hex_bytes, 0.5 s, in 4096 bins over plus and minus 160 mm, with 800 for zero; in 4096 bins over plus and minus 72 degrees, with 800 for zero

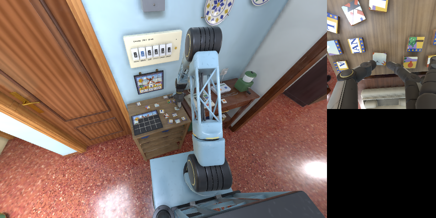R 139 841 715, 0 100 0, -18 0 98, 28, tips 0 -26 176, 30 125 157, 0 25 178, -30 122 159. Camera 894, 0 78 62, 100 0 0

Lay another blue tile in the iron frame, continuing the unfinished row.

8097DB91D80080080EE0480083E7FB8008008008007C7802800800800
